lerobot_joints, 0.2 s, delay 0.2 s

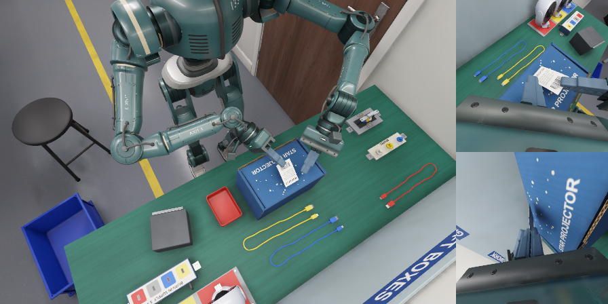R joints 58 32 -81 117 4 -62 -9, 515 1 194, 82 39 -42, -46 1 -89, 0. L joints 79 38 -86 91 -91 43 -11, 571 51 202, 35 -61 -71, -87 -49 0, 0. Torso joints 435. Base. Camera 692 -306 897, -37 24 -90, 51 86 2
{"right_j1.pos": 57.9, "right_j2.pos": 31.6, "right_j3.pos": -80.6, "right_j4.pos": 116.6, "right_j5.pos": 3.7, "right_j6.pos": -61.8, "right_j7.pos": -8.6, "right_grip.pos": 0, "left_j1.pos": 79.3, "left_j2.pos": 38.4, "left_j3.pos": -85.8, "left_j4.pos": 91.3, "left_j5.pos": -90.7, "left_j6.pos": 43.2, "left_j7.pos": -11.2, "left_grip.pos": 0, "t1.pos": 434.6, "forward.pos": 0.0, "left.pos": 0.0, "turn_left.pos": 0.0}

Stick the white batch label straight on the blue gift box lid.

{"right_j1.pos": 56.9, "right_j2.pos": 31.7, "right_j3.pos": -80.9, "right_j4.pos": 115.9, "right_j5.pos": 2.4, "right_j6.pos": -60.8, "right_j7.pos": -8.2, "right_grip.pos": 0, "left_j1.pos": 76.8, "left_j2.pos": 32.8, "left_j3.pos": -87.8, "left_j4.pos": 88.2, "left_j5.pos": -96.4, "left_j6.pos": 39.8, "left_j7.pos": -6.6, "left_grip.pos": 0, "t1.pos": 434.6, "forward.pos": -0.2, "left.pos": -0.2, "turn_left.pos": 0.0}
